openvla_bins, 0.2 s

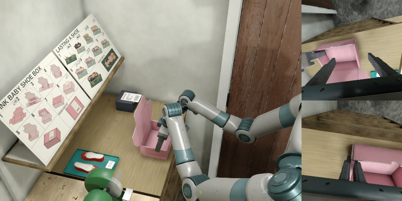R 94 157 1784, -36 65 67, -27 61 -74, 9. L 55 197 1565, -15 58 80, -36 72 -59, 110. Base. Camera 2159, -4 -78 -63

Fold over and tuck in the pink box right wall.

124 125 132 128 127 127 0 128 128 128 128 128 128 218 128 128 128
